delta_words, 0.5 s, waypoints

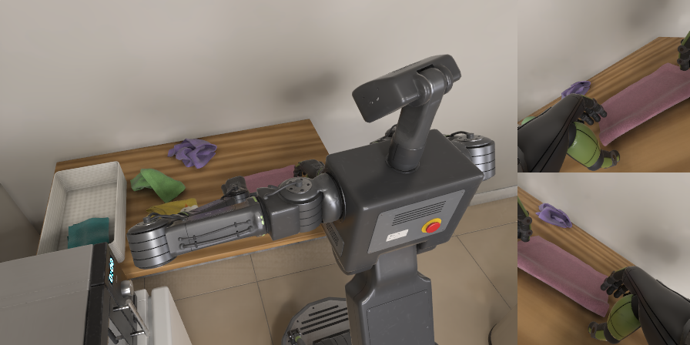R 113 926 872, -22 95 20, -31 -27 91, 58, tips 15 11 124, 21 83 125, 4 83 126, -12 84 121, -28 85 109. L -81 924 812, 7 96 28, 27 25 -93, 60, tips 15 -9 125, 21 -85 126, 4 -84 125, -13 -85 122, -28 -87 109. Base. Camera 1863, -2 71 71, 100 3 0

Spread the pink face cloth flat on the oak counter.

R right 12 up 43 away 16 tipnear 5 ccw 6 tipright 5 open 1t500500500i500500500m500500500r500500500l500501501 L right 5 up 38 away 12 tipnear 9 cw 22 tipleft 3 open 23t500512500i500488500m500488500r500488500l500491497 B500500500
